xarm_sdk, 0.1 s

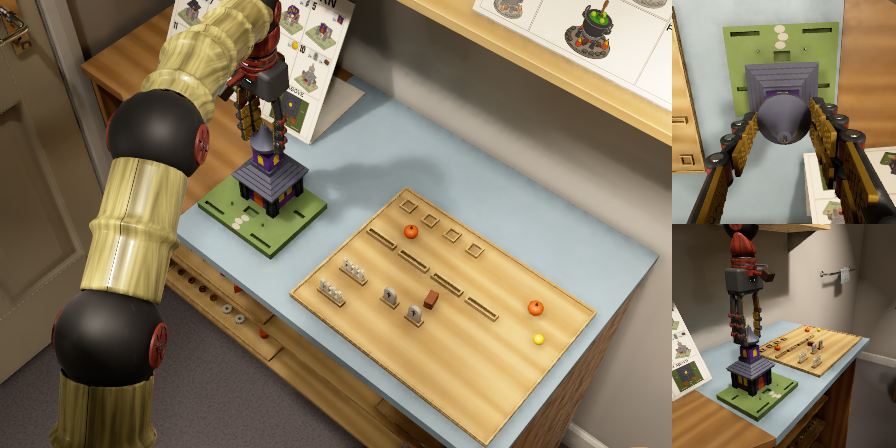R 787 81 184, 0 1 -100, 40 92 1, 53. Base. Camera -185 -347 1305, 58 18 -80, 29 -96 0
arm.set_servo_cartesian([786.9, 80.8, 184.0, 179.6, 0.0, 156.2])
arm.set_gripper_position(344)
base.move(0.0, 0.0, 0.0)

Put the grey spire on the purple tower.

arm.set_servo_cartesian([786.5, 79.0, 184.3, 179.6, 0.0, 156.2])
arm.set_gripper_position(317)
